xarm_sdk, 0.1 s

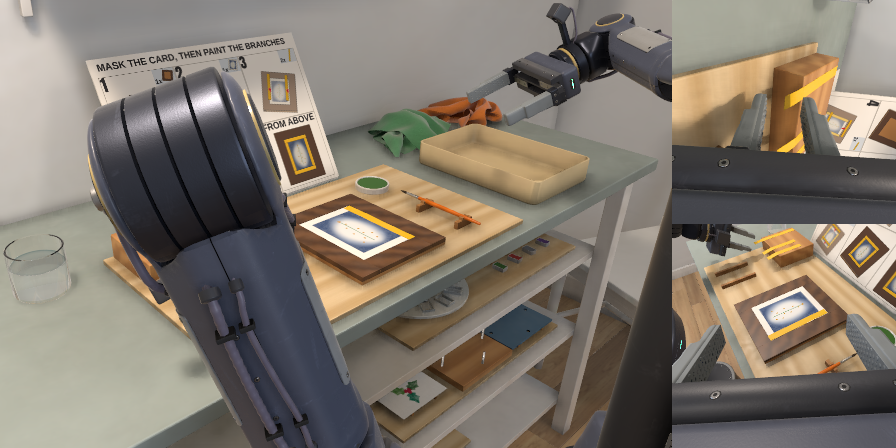R 529 -259 223, 11 91 -41, 99 -12 0, 110. L 483 255 56, 80 27 -53, 50 18 85, 30. Base. Camera -265 373 506, 81 -37 -45, -41 -91 3
right.set_servo_cartesian([529.2, -259.3, 222.5, -179.9, -65.9, 82.8])
right.set_gripper_position(850)
left.set_servo_cartesian([483.4, 255.4, 56.4, 122.2, 0.3, 108.9])
left.set_gripper_position(235)
base.move(0.0, 0.0, 0.0)

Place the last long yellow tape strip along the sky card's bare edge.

left.set_servo_cartesian([493.8, 257.4, 55.7, 122.2, 0.3, 109.0])
